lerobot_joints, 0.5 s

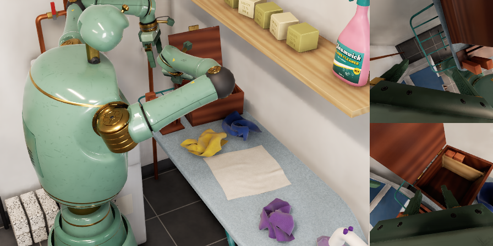R joints 119 10 -99 115 -135 69 53, 453 112 1029, 47 48 -74, 71 -70 0, 49. L joints 130 75 -104 125 136 -106 49, 418 310 1032, 14 -11 -98, -57 -82 0, 110. Torso joints 265. Base. Camera -237 -1411 2016, 33 74 -58, 91 -42 -1
{"right_j1.pos": 119.3, "right_j2.pos": 10.4, "right_j3.pos": -98.9, "right_j4.pos": 114.9, "right_j5.pos": -134.8, "right_j6.pos": 68.7, "right_j7.pos": 53.3, "right_grip.pos": 45, "left_j1.pos": 130.0, "left_j2.pos": 74.6, "left_j3.pos": -103.6, "left_j4.pos": 125.4, "left_j5.pos": 135.8, "left_j6.pos": -106.1, "left_j7.pos": 49.4, "left_grip.pos": 100, "t1.pos": 264.9, "forward.pos": 0.0, "left.pos": 0.0, "turn_left.pos": 0.0}

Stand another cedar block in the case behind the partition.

{"right_j1.pos": 116.3, "right_j2.pos": 15.1, "right_j3.pos": -96.7, "right_j4.pos": 119.0, "right_j5.pos": -124.2, "right_j6.pos": 57.2, "right_j7.pos": 34.9, "right_grip.pos": 45, "left_j1.pos": 130.0, "left_j2.pos": 74.6, "left_j3.pos": -103.6, "left_j4.pos": 125.4, "left_j5.pos": 135.8, "left_j6.pos": -106.2, "left_j7.pos": 49.5, "left_grip.pos": 100, "t1.pos": 264.9, "forward.pos": 0.2, "left.pos": -0.1, "turn_left.pos": 0.0}
